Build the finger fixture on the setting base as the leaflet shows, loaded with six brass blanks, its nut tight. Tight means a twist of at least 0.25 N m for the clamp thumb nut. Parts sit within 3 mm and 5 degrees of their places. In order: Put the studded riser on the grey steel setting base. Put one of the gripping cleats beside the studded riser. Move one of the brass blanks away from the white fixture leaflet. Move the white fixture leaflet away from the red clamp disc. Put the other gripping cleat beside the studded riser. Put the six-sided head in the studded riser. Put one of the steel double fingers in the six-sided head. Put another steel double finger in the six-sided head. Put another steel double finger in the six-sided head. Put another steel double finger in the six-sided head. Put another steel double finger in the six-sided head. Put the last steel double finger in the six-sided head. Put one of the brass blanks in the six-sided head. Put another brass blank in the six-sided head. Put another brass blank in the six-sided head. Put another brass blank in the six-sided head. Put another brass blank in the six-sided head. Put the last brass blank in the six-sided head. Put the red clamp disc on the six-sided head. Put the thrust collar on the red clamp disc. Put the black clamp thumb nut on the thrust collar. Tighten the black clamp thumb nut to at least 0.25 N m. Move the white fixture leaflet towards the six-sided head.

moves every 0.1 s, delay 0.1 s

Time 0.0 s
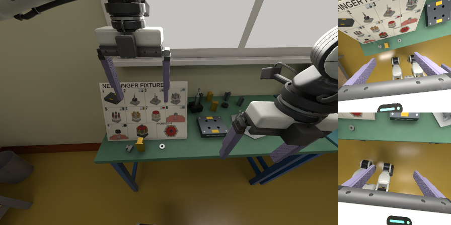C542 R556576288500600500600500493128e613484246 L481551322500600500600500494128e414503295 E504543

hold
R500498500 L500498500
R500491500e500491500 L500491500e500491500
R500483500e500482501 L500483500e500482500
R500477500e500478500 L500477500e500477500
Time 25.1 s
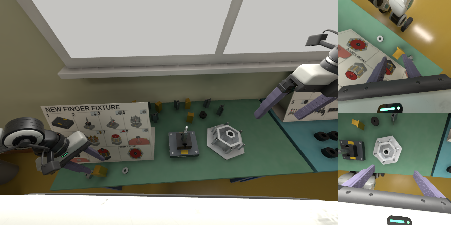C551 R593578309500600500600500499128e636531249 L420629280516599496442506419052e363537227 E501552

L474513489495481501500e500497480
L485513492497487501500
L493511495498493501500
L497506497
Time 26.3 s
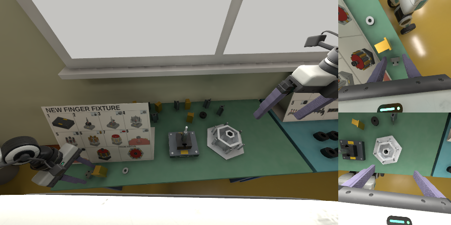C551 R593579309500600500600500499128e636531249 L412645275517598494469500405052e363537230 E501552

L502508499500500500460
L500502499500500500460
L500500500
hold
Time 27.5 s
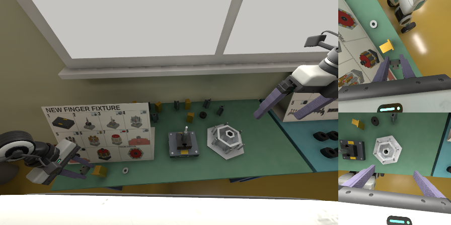C551 R593579309500600500600500499128e636531249 L414632278514599496462502407034e363537225 E501552

L533479510501513501500
L545486510501515501500
L553492510500516501500
L558496510500517500500e520504575
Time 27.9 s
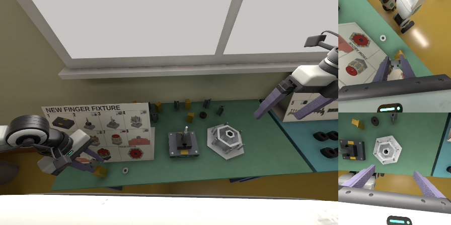C551 R593579309500600500600500499128e636531249 L433625282511599494442501418034e365536247 E501552

L559498510500517500500
L559499511500517500500
L559499511499517500500
L559500511499517499500
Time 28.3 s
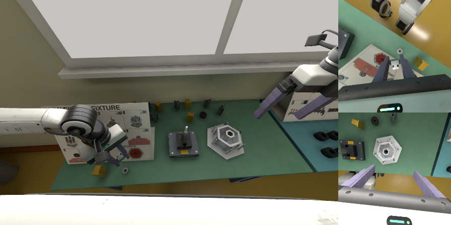C551 R593578308500600500600500499128e636531249 L459625286507599490423499436034e382539280 E501552

L559500511500517499500e554505549
L559499510500517499500e559503542
L559499511499518499500e562502535
L560500512499518499500
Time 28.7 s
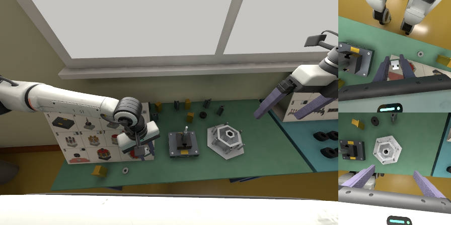C551 R593579309500600500600500499128e636531249 L485625291504599487409499459034e409540299 E501552

L560500512499517498500
L558501512499517498500
L553502512499515499500
L546502510500513499500
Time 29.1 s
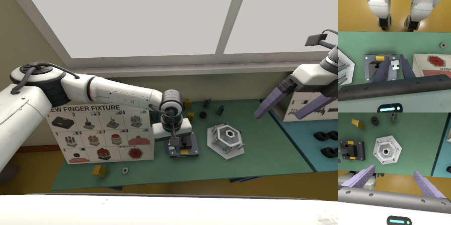C551 R593578309500600500600500499128e636531249 L510625296501599483401498484034e436543306 E501552

L532503509500510498500
L519504507500506498500
L508503505
hold
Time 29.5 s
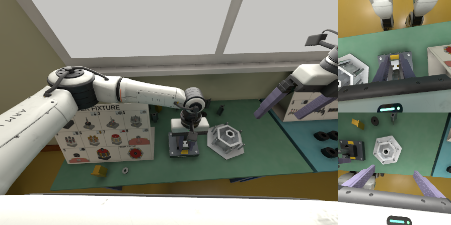C551 R593578309500600500600500499128e636531249 L520626298501598483400500494034e446545306 E501552

L500500501
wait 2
L499502500
L499504499
L499505499501501500500
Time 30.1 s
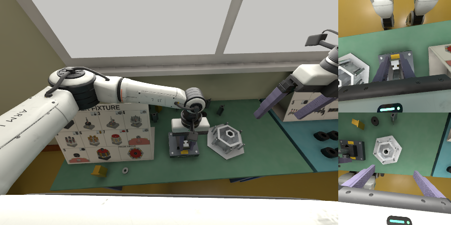C551 R593578309500600500600500499128e636531249 L520627298501599483400500494034e446546305 E501552

L500505500
L500505500
L500505500
L500505500
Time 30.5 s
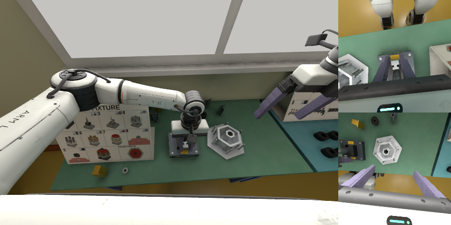C551 R593578309500600500600500499128e636531249 L520629298501599484400500495034e446547305 E501552

L500506500
L500506500
L500505500
L500505501
